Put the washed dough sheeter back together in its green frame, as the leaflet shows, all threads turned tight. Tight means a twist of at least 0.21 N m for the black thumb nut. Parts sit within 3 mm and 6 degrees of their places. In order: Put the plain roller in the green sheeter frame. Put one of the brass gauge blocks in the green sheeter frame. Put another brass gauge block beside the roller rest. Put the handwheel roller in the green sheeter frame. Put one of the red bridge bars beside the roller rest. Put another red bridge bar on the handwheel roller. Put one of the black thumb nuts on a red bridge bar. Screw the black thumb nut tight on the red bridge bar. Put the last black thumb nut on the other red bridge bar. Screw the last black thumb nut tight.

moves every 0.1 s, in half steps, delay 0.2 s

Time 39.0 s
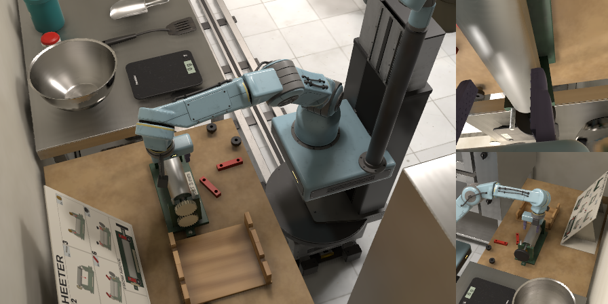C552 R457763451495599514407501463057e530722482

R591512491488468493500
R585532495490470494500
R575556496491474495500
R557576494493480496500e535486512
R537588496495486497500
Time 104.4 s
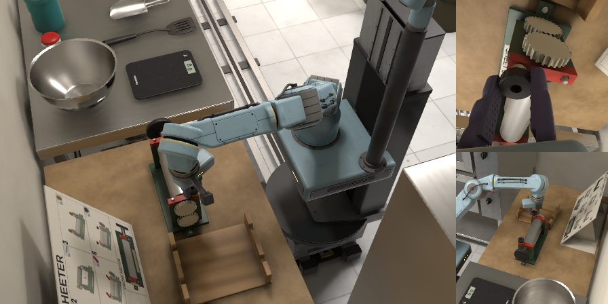C552 R473761427500600500426500432029e542730468

R497502517500618500500e508532475
R501502517500618500500e509534473
R505502515500616500500e508536470
R508502514501618498500e507538472
R509502512501618498500e504540474
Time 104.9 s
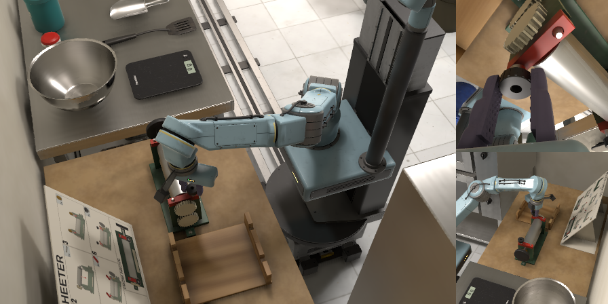C552 R472761431499600500407499536029e544738461

R511502509500616500500
R513502505500614500512
R509502505500574500500
R501502505500520500500
R495500504500466500500e504480509
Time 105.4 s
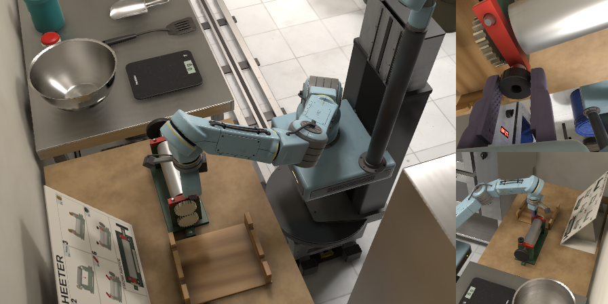C552 R475761433500600500491500600029e545748455

R487500502500424500500
R486498496500400500500
R485500491500390500500
R488498488499386502500
R489500487499384502500
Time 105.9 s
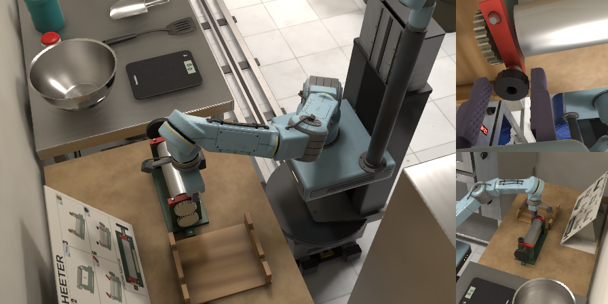C552 R474761434500600500455500589041e545743457

R493500484500384500500
R497498482500384500500e485474526
R502498480500382500500e488478523
R506500482500384500500e491478523
R508500486500384500500e494478522
